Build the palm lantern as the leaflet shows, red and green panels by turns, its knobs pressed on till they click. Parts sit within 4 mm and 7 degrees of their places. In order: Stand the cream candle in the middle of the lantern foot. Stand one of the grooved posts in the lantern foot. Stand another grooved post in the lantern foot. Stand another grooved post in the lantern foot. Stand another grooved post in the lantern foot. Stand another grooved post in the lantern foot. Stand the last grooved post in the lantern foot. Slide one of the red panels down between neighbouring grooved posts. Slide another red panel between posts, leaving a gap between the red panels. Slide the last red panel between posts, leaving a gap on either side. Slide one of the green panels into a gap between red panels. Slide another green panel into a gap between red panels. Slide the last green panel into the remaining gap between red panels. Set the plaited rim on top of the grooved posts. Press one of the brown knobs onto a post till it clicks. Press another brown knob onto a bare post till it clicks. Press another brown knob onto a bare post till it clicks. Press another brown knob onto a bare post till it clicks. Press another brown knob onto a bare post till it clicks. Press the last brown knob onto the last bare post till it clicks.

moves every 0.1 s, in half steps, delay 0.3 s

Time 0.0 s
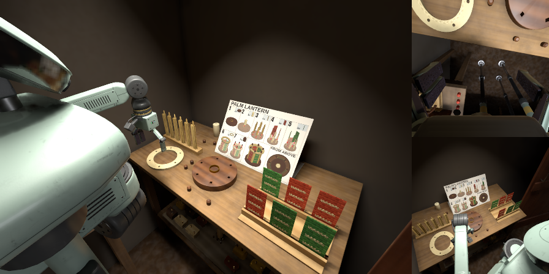C532 R435603406500600500585500447120e358560362

hold
R500494500
R500482500e500482500
R500468500e500466500
R500466500e500462500
R500480500e500476500
Re500492500
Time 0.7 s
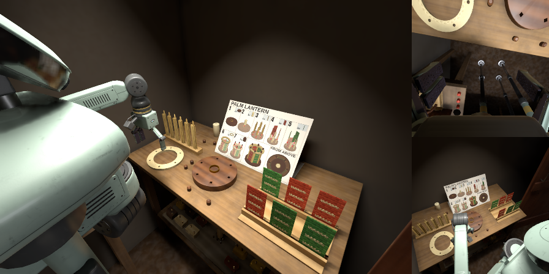C532 R435599406500600500585500447120e358556362

R500498500
hold
hold
hold
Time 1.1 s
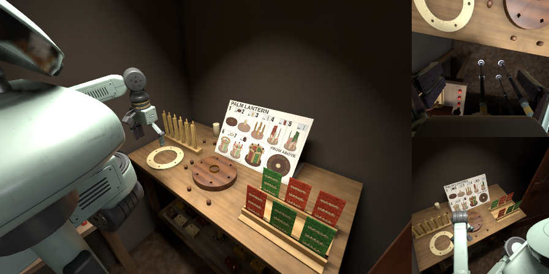C532 R435596406500600500585500447120e358553362

Re498510506
Re496526518
hold
Re498514512
hold
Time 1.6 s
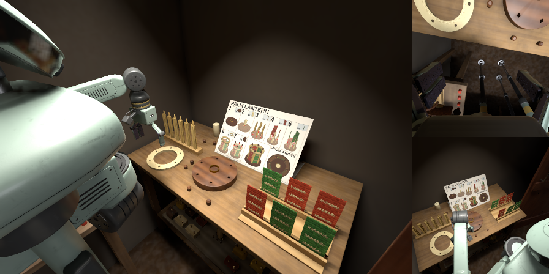C532 R435596406500600500585500447120e358556363

hold
hold
B501500502
B506497511
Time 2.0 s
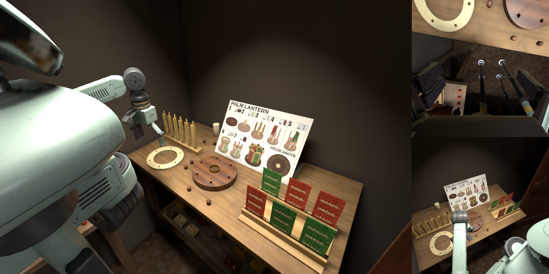C532 R435596406500600500585500447120e357557365

B515494527
B525491544
B532489557
B537487565
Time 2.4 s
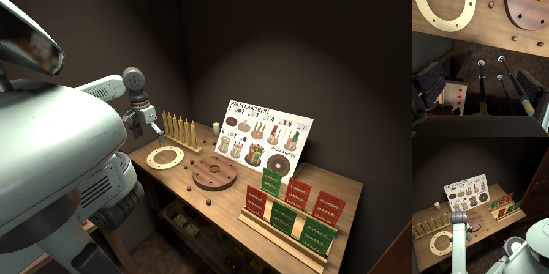C532 R433596408500600500586500449120e357557365

B539486569
B537487566
B533488561
B526491547
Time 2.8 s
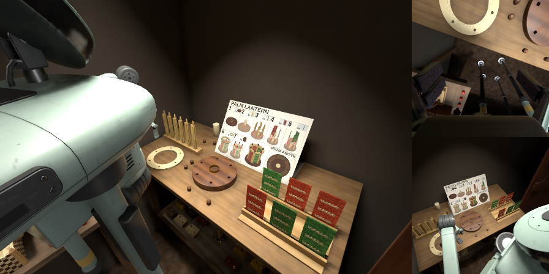C532 R423596420500600500593500464120e355557365

B517494532
B508497515
hold
hold
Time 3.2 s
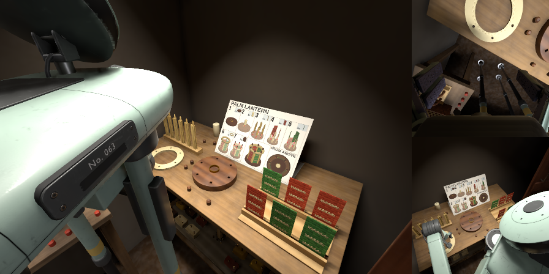C532 R410596430500600500598500479120e352557365

hold
hold
hold
hold
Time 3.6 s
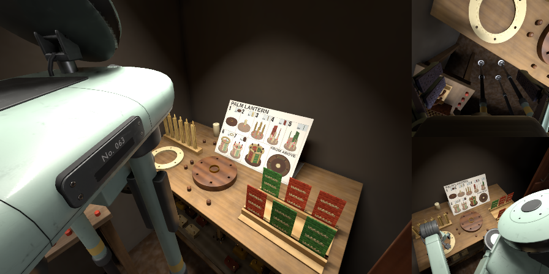C532 R409596431500600500598500481120e351557365

R522502520500500500460
R547502541500502500460
R569504559500502500460
R581504569500502500460
R585504573500502500460e540498617
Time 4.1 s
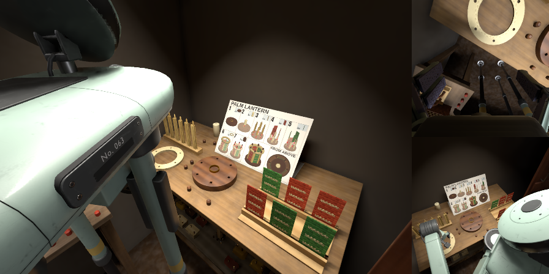C532 R412596433500600500598500481117e352557367

R585504573502502500464e546504615
R585504573502502500500
R585502571502504500500
R587504573
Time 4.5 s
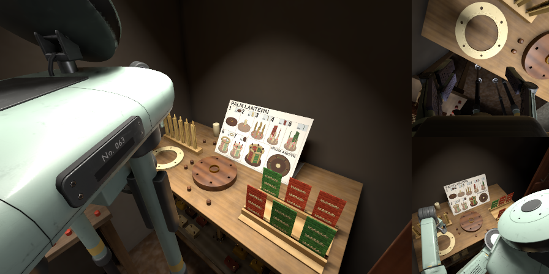C532 R431597449500600499598500479080e362553394

R585506575
R585504575502502498500
R585504573
R585510575502504500500
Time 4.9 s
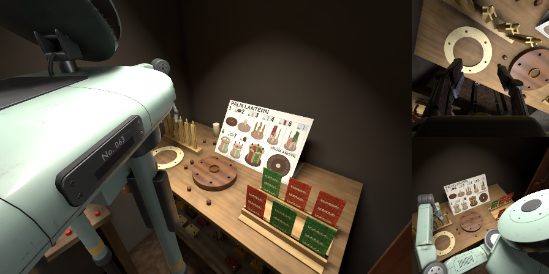C532 R446598462499600499597500477062e372552409

R583518573
R581530571
R581540569502502498500
R577546567
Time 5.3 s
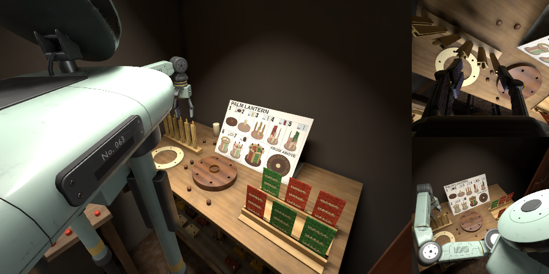C532 R465600479499600499597500475062e393553428

R575548567504502500500
R575548565504502500500
R575550565502504498500
R577552567
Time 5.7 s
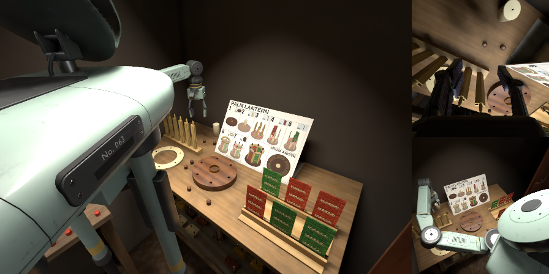C532 R482609493500600499597500474062e412559438

R573554565502502500500
R559552551
R539548533
R516530518
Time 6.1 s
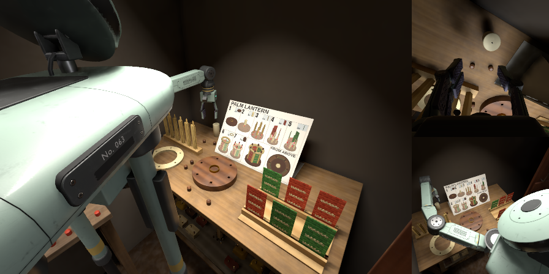C532 R496618505500600499596499472062e427565443

hold
hold
hold
hold
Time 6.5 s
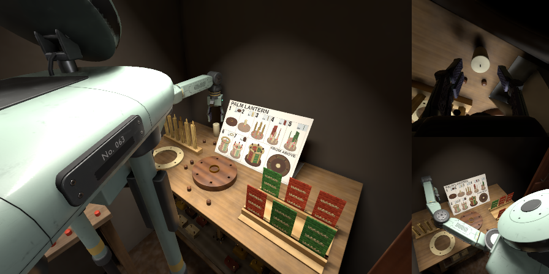C532 R503626511500600499596500472062e442572445

R500526500500502500500
R500552498
R500568498
R500560500
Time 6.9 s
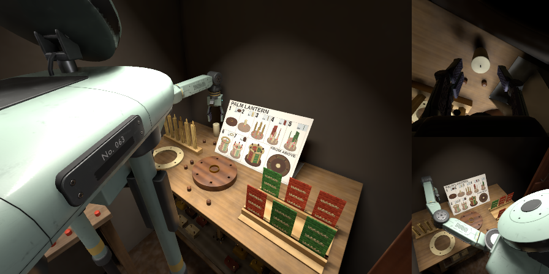C532 R503626511500600500596500472062e441571445

R498538500
hold
hold
hold
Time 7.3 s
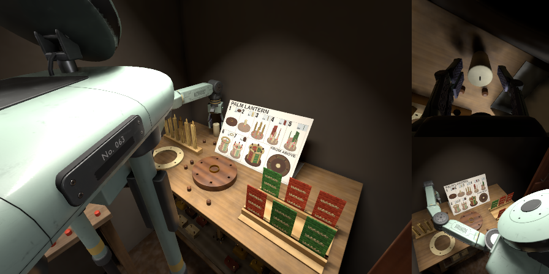C532 R503639511500600500596500471062e439578446

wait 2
R500500500500500500460
R500500500500500500460
R500500500500500500460
R500500500500500500460
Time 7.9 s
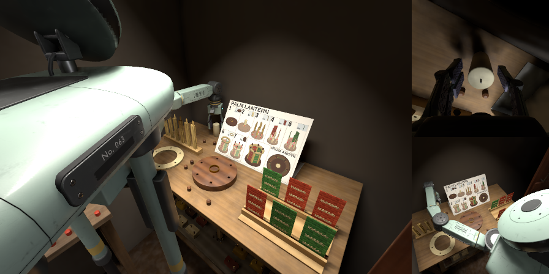C532 R503639511500600500596500471062e439578446

R500500500500500500460
R500500500500500500460
hold
hold
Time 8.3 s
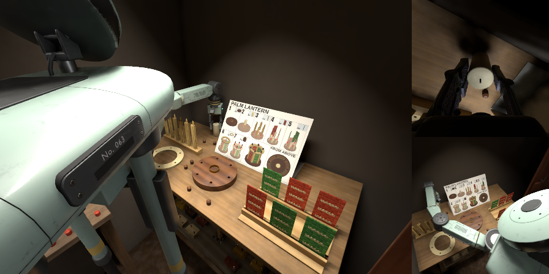C532 R503639511500600500596500471040e439578446

hold
hold
hold
hold
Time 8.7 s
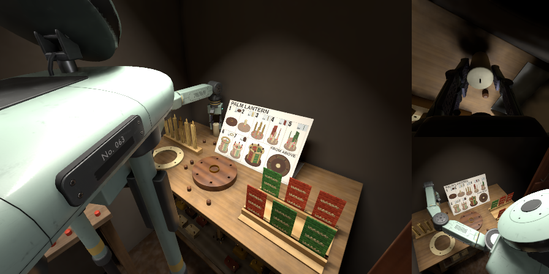C532 R503639511500600500596500471039e439578446

R498472492
R494448476
R483448440e438452491
R475474406e410460487
R470486390
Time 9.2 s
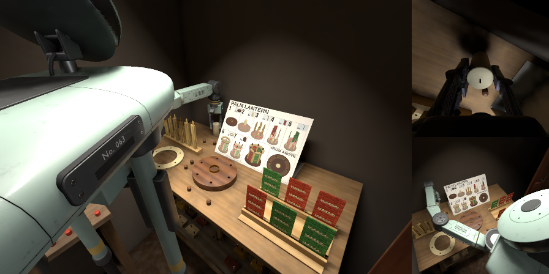C532 R502636510500600500596500471039e439577446

R474484386
R478478384
R482476384
R486478386
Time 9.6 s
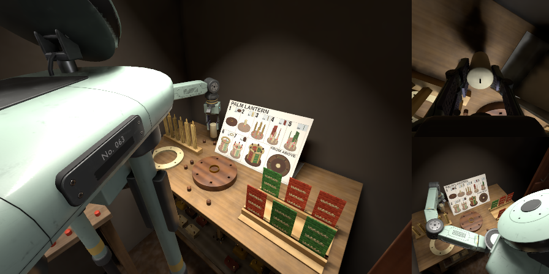C532 R497629488500600501596500471039e418567442

R490484382
R494490382
R498496382e476494488
R504496382e486512498
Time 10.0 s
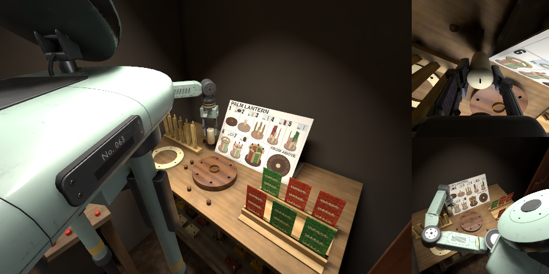C532 R494625464500600501596500471039e407561438

R508496380
R512494382
R514496388
R513510406
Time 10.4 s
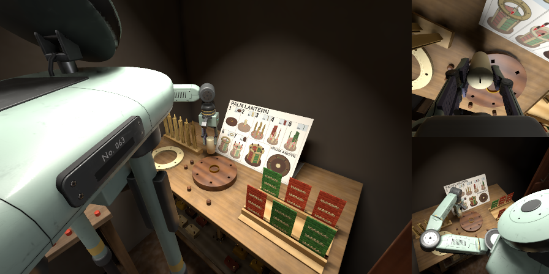C532 R494624443500600501596500471039e404560436

R509522436
R505518466
hold
R502500498
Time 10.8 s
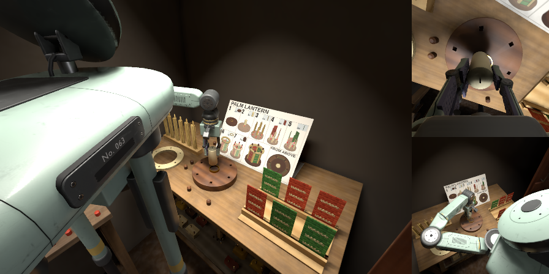C532 R496626421500600501596500471039e407558437

hold
hold
R502504502
R502510502
R502514500
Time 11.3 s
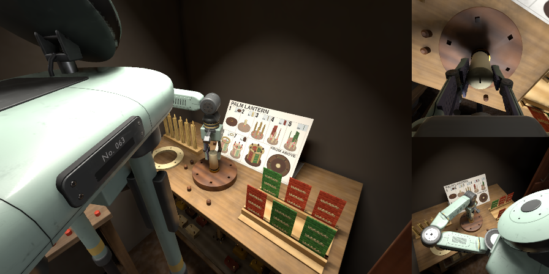C532 R496627419500600500596500471039e408558437

R502512500
R500506500
R500502500
hold
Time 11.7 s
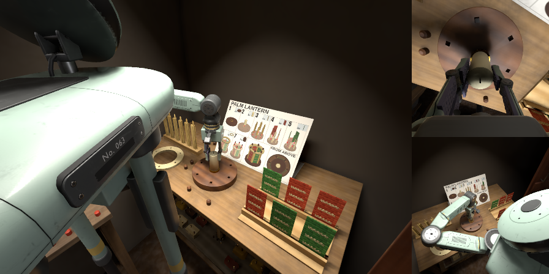C532 R497629419500600500596500471039e409559437

hold
R500506500
R500510500
R500508500
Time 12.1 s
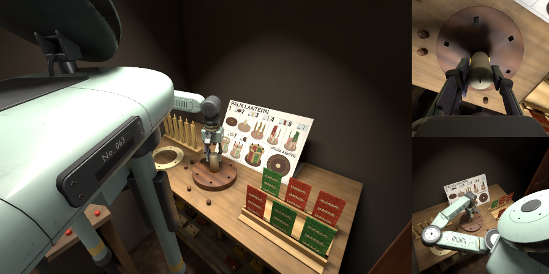C532 R497630419500600500596500471039e409559438

hold
hold
R500502500500500500513
hold
hold
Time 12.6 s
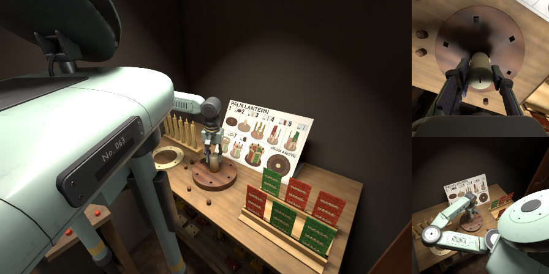C532 R497631419500600500596500471039e409560438

hold
hold
hold
hold
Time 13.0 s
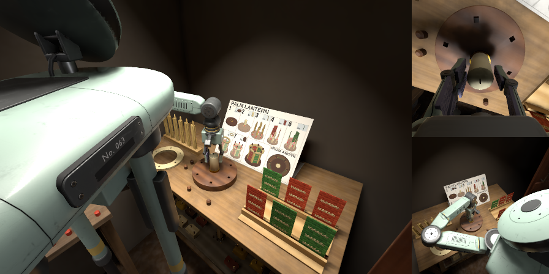C532 R497631419500600500596500471052e409560438

hold
R500470500
R498440502500498500500e494496496
R490420516500488500500e484504496
R481418536500476500500
R467432561500460500500
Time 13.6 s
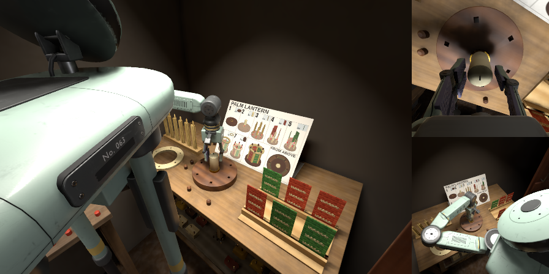C532 R497625419500600500596500471052e408559437

R457448579500444500500
R449458591500436500500
R449460591500436502500
R451460591500436502500
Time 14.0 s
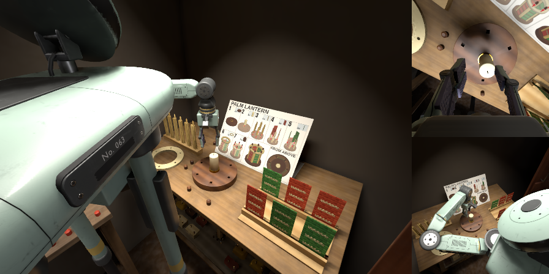C532 R492612428500600500600500492052e403558435

R449460593500434500500e476504488
R449462591502436500500e482510494
R451468589502438500500
R461484573502450502500
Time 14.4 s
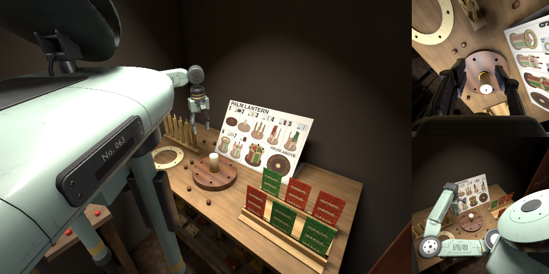C532 R481603449500600500591500542052e393554428

R473500550500464502500
R484508528500480502500
hold
R500500500502500500500
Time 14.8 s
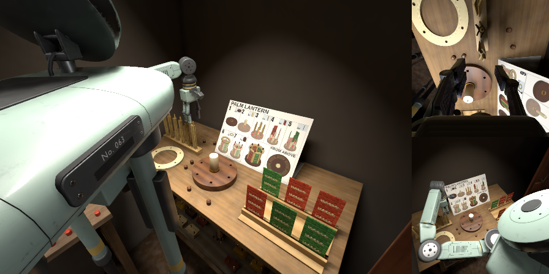C532 R472599464500600499569500572052e391554427

hold
R502504500502500500482
R502520500
R502536500500498500500
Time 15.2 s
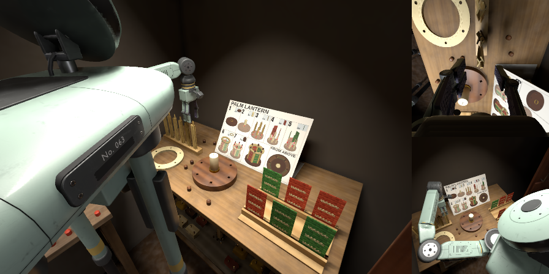C532 R471599465500600500567500574052e391554427

R500550500
R500556500
R500554500
R500542500
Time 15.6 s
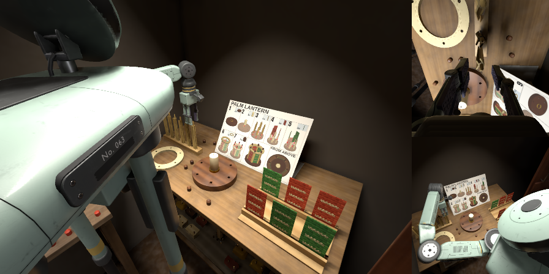C532 R472604465500600500566500575037e391555427

R500524500
R500508500
hold
hold
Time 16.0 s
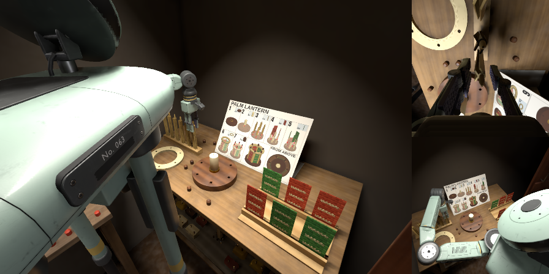C532 R472614465500600500566500575034e390560429

R500500500500500500466
hold
hold
hold
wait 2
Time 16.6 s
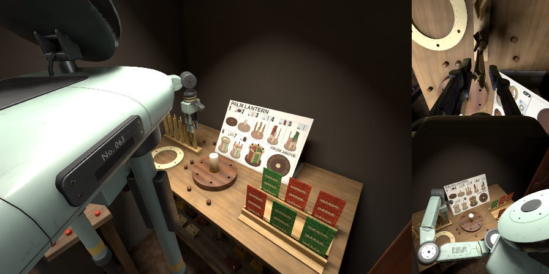C532 R472615465500600500566500575028e389560429

hold
hold
hold
hold
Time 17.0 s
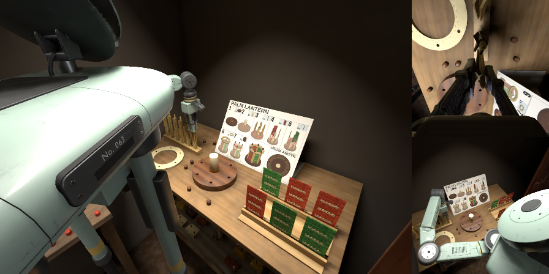C532 R472615465500600500566500575017e389560429

R500468500
R502438496500504500500
R516422474500520500500
R533426449500538500500
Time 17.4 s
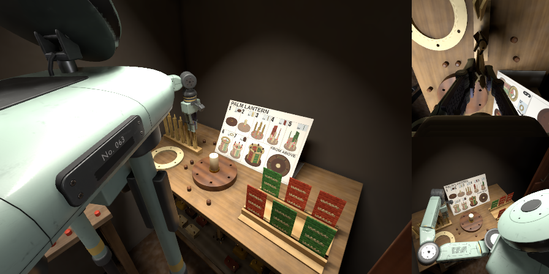C532 R472615465500600500566500575017e389560429

R549442427500554500500
R559454415498564500500
R561462411498566500500
R561462411498566500500
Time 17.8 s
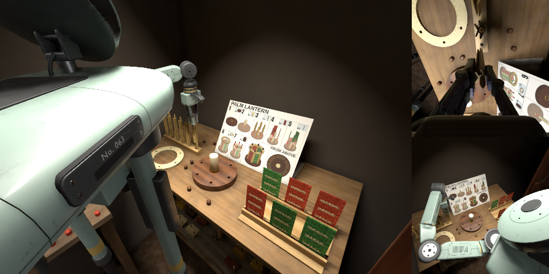C532 R475601460500600501575499566017e392555428

R559462411500568500500
R561464411500568500500
R561468409498568500500
R561478411498568500500e574490517
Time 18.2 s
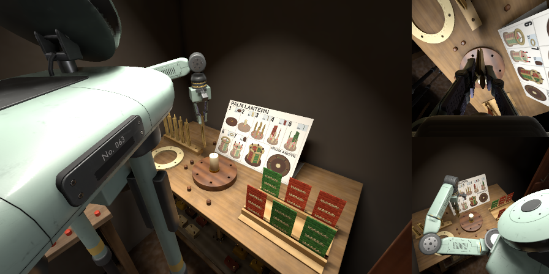C532 R487592442500600500597500525017e400552431

R557508415498564500500
R553544421500558500500
R547572433500550500500
R541584441498544500500
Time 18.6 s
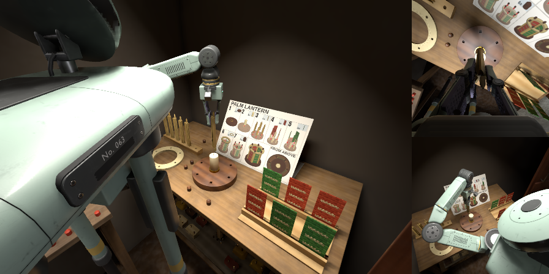C532 R500585423500600500597500475017e414550435

R529578456498532498500
R518564472498520498500
R508538488500510498500
hold
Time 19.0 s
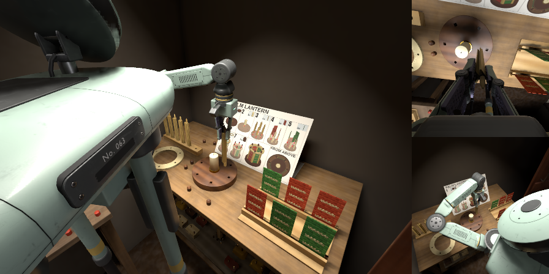C532 R510598409499600500581501441017e428556440

hold
hold
hold
R498508500
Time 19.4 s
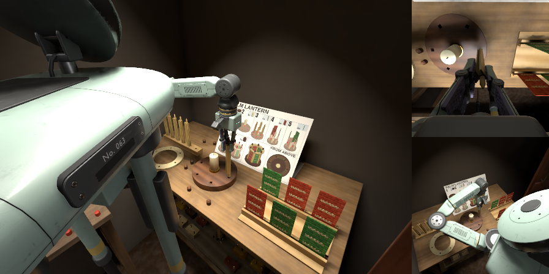C532 R512607405500600500574500433017e431560442

R496516500
R498522500
R500524500
R500528500
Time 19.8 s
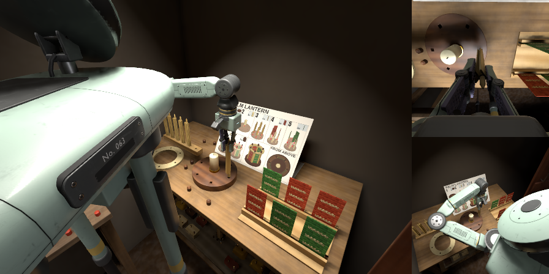C532 R512608405500600500575500433017e430561442

R500528500
R500516500
hold
hold
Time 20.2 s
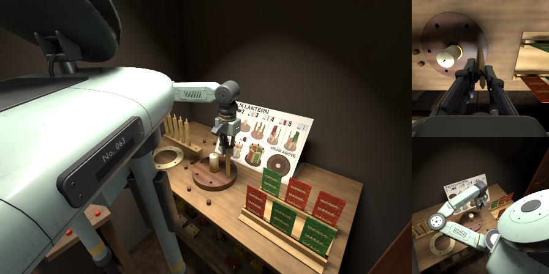C532 R512614405500600500575500433017e430563443

R500502500500500500513
hold
hold
R500500500
hold
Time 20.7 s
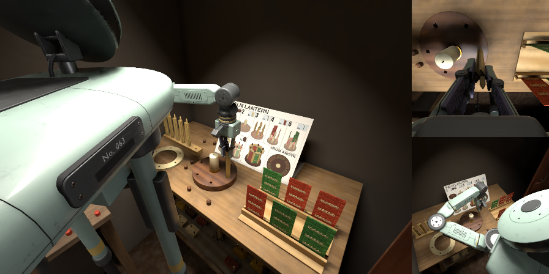C532 R512614405500600500575500433018e430564443

hold
hold
hold
R500472500500500500504
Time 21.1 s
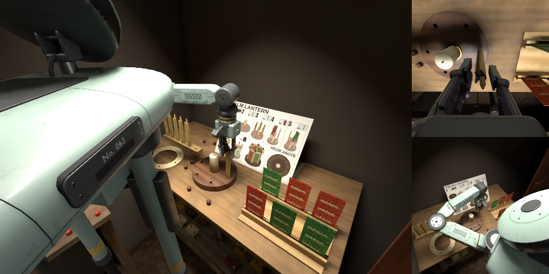C532 R512614405500600500575500433030e430564443

R498442502
R494418508500496500500
R486416518500488500500
R469448544500470502500
R449486571500454502500
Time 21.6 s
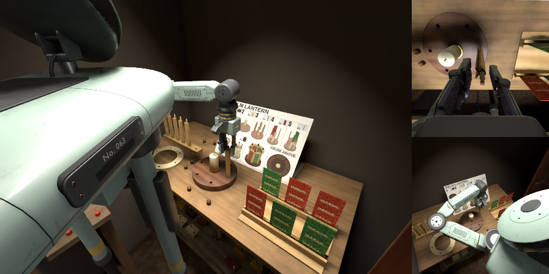C532 R512609405500600500575500433034e430561442

R437504587500444500500e408500483
R435502589500442500500e410498477
R435496589500442500500
R437496587500442500500
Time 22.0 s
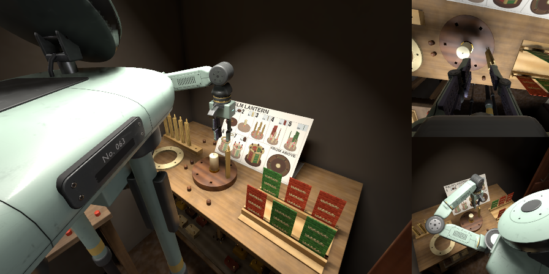C532 R504598416500600500588500453034e417557439

R437496587500442502500
R437496587500442502500
R437496585502444500500
R437496587502444500500
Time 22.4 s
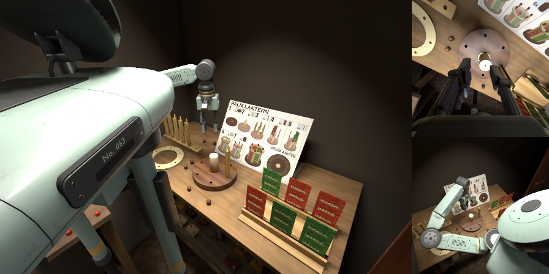C532 R492597432501600500599499488034e404557435

R437496587502442502500
R439496585500444502500
R439498585502444500500
R439502583502446500500
